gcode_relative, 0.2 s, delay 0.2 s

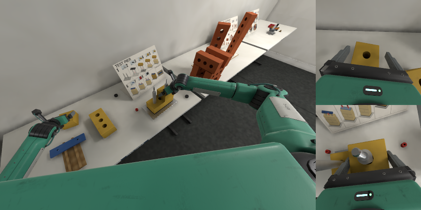R 663 -138 118, 48 31 -82, 56 -83 1, 108. L 557 559 89, 79 25 -56, 31 -95 0, 110. Base. Camera 127 -9 686, 59 -8 -80, -13 -99 0

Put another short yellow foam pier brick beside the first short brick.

T1 G91 G1 X-3.3 Y-2.8 Z6.2 A0.0 B0.0 C0.0 S110.0
